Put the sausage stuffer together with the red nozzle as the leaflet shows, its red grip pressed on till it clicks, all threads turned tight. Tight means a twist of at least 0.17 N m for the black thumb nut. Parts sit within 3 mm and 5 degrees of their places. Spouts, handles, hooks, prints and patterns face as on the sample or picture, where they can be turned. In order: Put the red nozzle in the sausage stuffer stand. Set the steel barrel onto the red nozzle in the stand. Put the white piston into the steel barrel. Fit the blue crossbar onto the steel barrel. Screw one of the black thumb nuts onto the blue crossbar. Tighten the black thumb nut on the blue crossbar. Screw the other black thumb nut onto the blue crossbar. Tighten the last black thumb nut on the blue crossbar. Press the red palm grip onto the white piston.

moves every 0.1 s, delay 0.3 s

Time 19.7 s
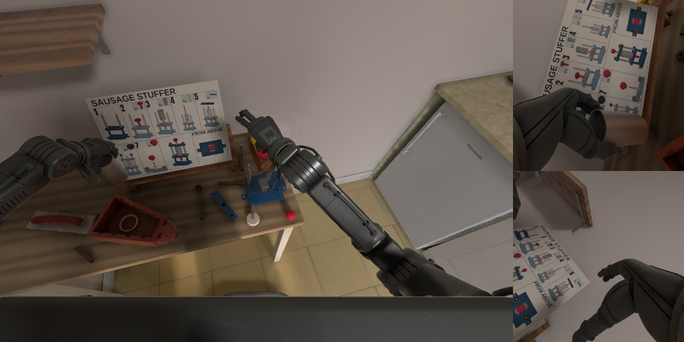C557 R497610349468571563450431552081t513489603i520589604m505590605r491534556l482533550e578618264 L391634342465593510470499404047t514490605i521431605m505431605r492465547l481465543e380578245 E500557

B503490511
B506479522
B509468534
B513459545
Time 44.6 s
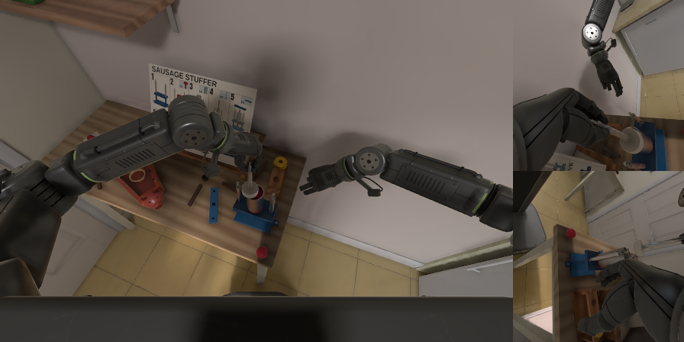C557 R547649332497593537406510468060t513503604i520575606m505576605r491534555l482533550e616581274 L499613325500600500407500462003t513469605i520453605m506453606r492465547l482465543e409585290 E500557

L500500499500500499500
hold
hold
L500500499
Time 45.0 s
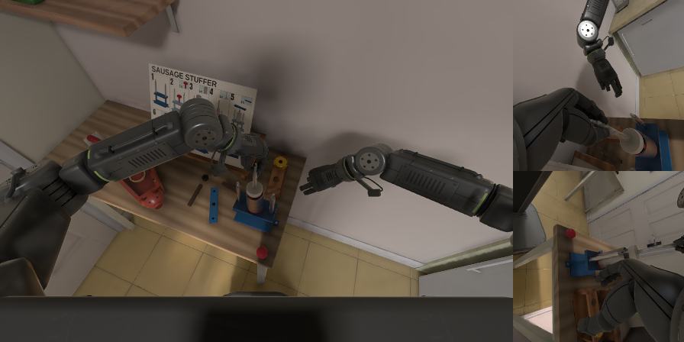C557 R547649332497593537406510468060t513503604i520575606m505576605r491534555l482533550e616581274 L501616327500600500406500465003t513469605i520453605m506453606r492465547l482465543e411586291 E500557

L500502499
L500502499
hold
hold
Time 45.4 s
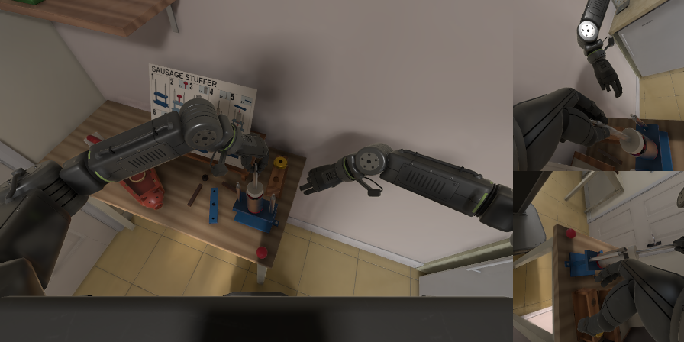C557 R547649332497593537406510468060t513503604i520575606m505576605r491534555l482533550e616581273 L501617327501600500406501465003t513469605i520453605m506453606r492465547l482465543e411586291 E500557

L500499499
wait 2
L499499499
L499499500
L498501500
L499503500
L499506499
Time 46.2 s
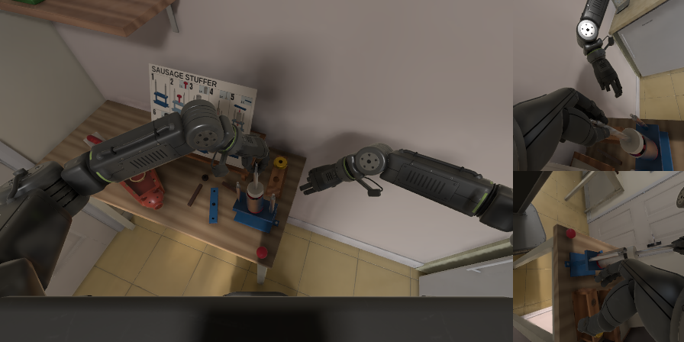C557 R547649332497593537406510468060t513503604i520575606m505576605r491534555l482533550e616581274 L501617327501600500406501465003t513469605i520453605m506453606r492465547l482465543e411586291 E500557

L499507499
L499507499
L499507499
L499505499
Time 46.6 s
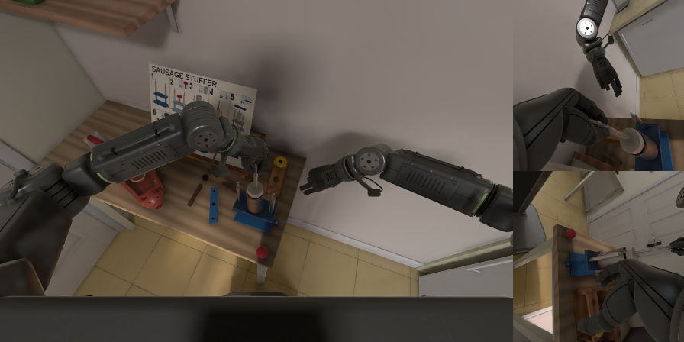C557 R547649332497593537406510468060t513503604i520575606m505576605r491534555l482533550e616581274 L501619327501600500406501465003t513469605i520453605m506453606r492465547l482465543e411587290 E500557

hold
L500501498
hold
hold
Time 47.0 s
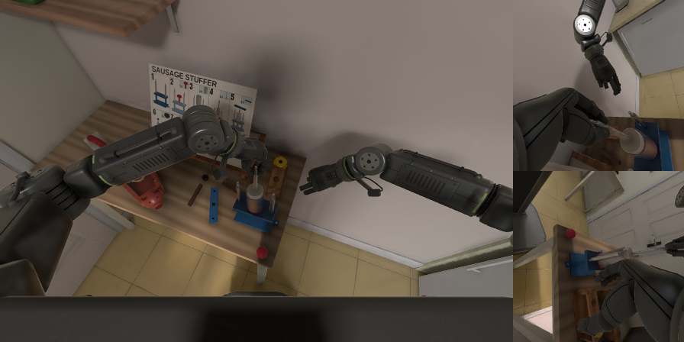C557 R547649332497593537406510468060t513503604i520575606m505576605r491534555l482533550e616581274 L501621327501600500406501465003t513469605i520453605m506453606r492465547l482465543e411588290 E500557

hold
L499503499t500487495i499507497r499499499
L498508498m499508496
L498517498t500486495
L498524498
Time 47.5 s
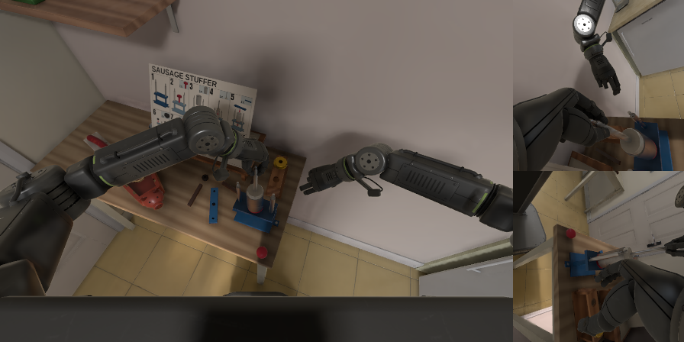C557 R547649332497593537406510468060t513503604i520575606m505576605r491534555l482533550e616581274 L501621327501600500406501465003t513469605i520453605m505453606r492465547l482465543e412588290 E500557

L499531498
L499536498
L499535497
L499531498
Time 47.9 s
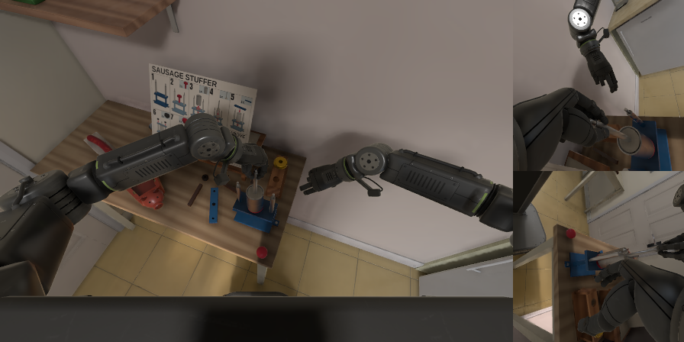C557 R547649332497593537406510468060t513503604i520575606m505576605r491534555l482533550e616581274 L501626327501600500406501465002t513469604i520454605m505453605r491464547l481465543e411590289 E500557

L499525498
L499519498
L499515498
L499511498
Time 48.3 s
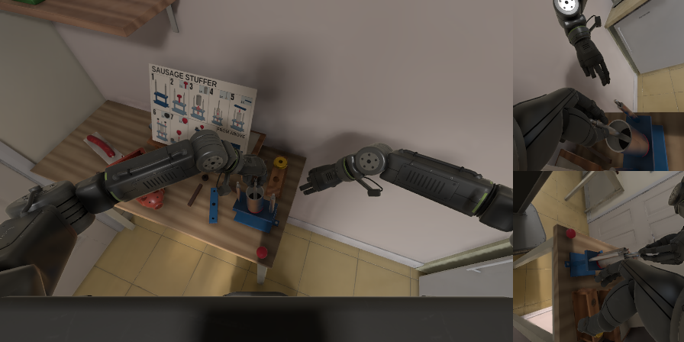C557 R547649332497593537406510468060t513503604i520575606m505576605r491534555l482533550e616581274 L501637327501600500406501465002t513469604i520454605m505453605r491464547l481465543e412594286 E500557

L499507499
hold
hold
hold
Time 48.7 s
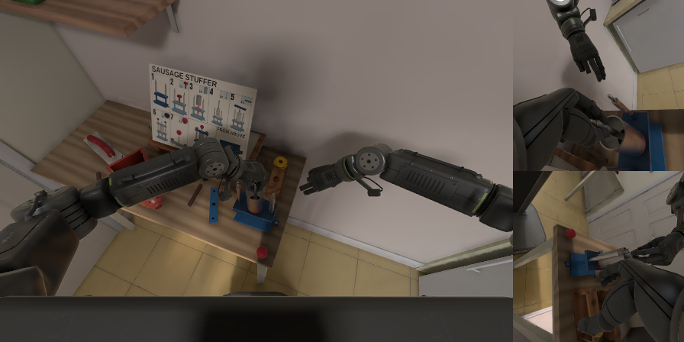C557 R547649332497593537406510468060t513503604i520575606m505576605r491534555l482533550e616581274 L501642327501600500406501465002t513469604i520454605m505454605r491464547l481465543e413596284 E500557

L499501499t501489496i499505498m500505498
L499499499t500496499i500502499m500502499
Lt500501500i500499500m500499500
Lt500501500i500499500m500499500
Lt500502500i500498500m500498500
L499497499t500502500i500497500m500498500
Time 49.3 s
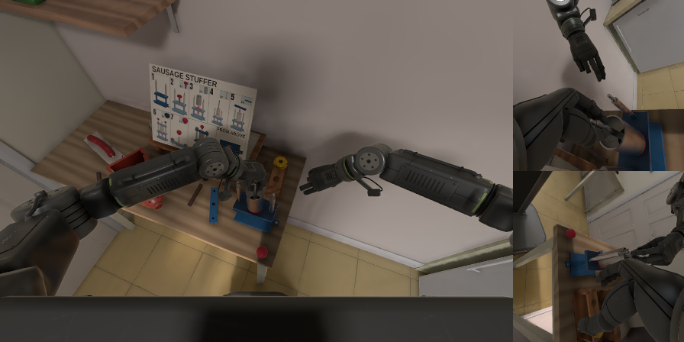C557 R547649332497593537406510468060t513503604i520575606m505576605r491534555l482533550e616581274 L501642327501600500406501465003t513469604i521454605m505454605r491464547l481465543e413596284 E500557

L499488499t500506500i500494500m500494500r500501501l500500501
L499477499t500510500i500489500m500488500l500500502
L499467501500501500500t500514500i499485500m500484500r500500504l500501503
L496463505t500517500i499482500m500483500r500501503l501502505
